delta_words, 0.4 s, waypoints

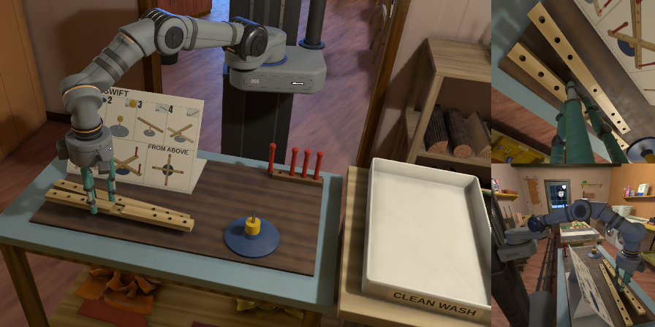R -323 772 870, 0 100 -1, 24 1 97, 43. Base. Camera 820, 3 59 81, 100 -6 0

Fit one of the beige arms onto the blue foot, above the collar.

R right 120 up 44 near 40 ccw 28 close 11
